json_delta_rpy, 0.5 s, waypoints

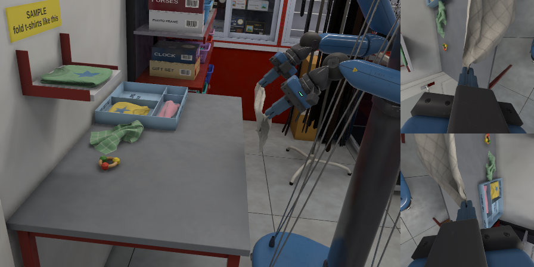R 304 -156 1053, 69 18 -71, 72 0 70, 2. L 305 145 1054, 69 -8 -72, -71 15 -69, 2. Base. Camera 457 1141 1443, 5 -90 -43, -99 -8 7

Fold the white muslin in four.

{"right": {"position": {"x": -0.1, "y": -0.1, "z": 0.0}, "grip": 0.00}, "left": {"position": {"x": -0.1, "y": 0.0, "z": 0.1}, "grip": 0.00}, "base": {"forward": 0.1, "left": -0.1, "turn_left": 0.0}}
